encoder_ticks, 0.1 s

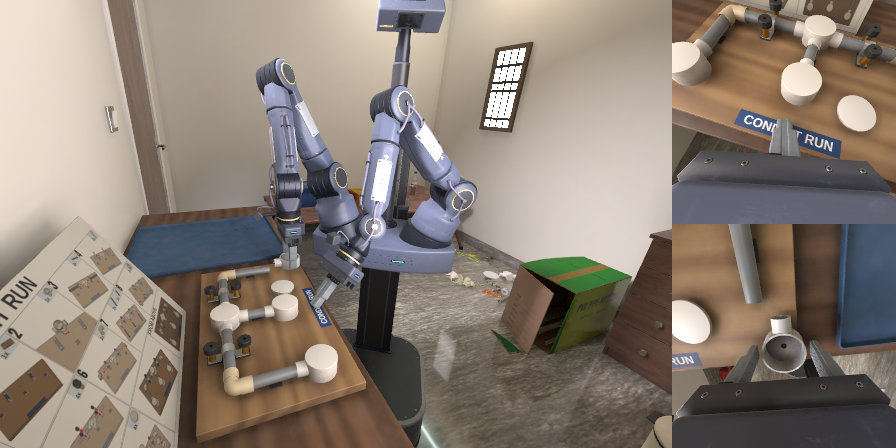R joints 20 14 8 141 -49 29 -93, 264 -262 44, -1 0 -100, -82 -57 0, 73. L joints -64 64 -34 114 -29 -25 37, 442 -124 35, 50 -46 -73, -67 -74 1, 0. Torso joints 532. Base. Camera 1032 40 478, -91 -19 -36, -22 97 4
2280,2212,2137,3657,1496,2379,986,73,1318,2771,1662,3350,1718,1763,2473,0,532,0,0,2048

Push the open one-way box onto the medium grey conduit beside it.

2276,2223,2129,3656,1477,2370,1003,73,1333,2791,1675,3339,1708,1781,2478,0,531,0,0,2048
